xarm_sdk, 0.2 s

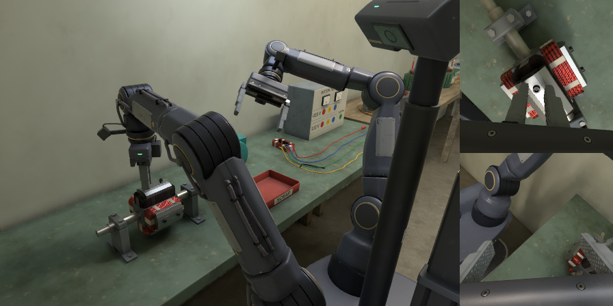R 348 -29 330, -36 71 -60, 66 65 37, 110. L 510 224 172, 0 0 -100, 78 -62 0, 20. Base. Camera -183 600 599, 65 -64 -41, -70 -71 1
right.set_servo_cartesian([348.4, -29.3, 329.8, 148.6, -45.0, 157.7])
right.set_gripper_position(850)
left.set_servo_cartesian([510.2, 223.8, 172.3, 179.9, 0.1, 51.5])
left.set_gripper_position(151)
base.move(0.0, 0.0, 0.0)

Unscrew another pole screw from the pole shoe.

right.set_servo_cartesian([348.4, -29.5, 329.8, 148.5, -44.9, 157.7])
left.set_servo_cartesian([510.3, 224.4, 168.2, 179.8, 0.2, 22.8])
base.move(0.0, -0.1, 0.0)
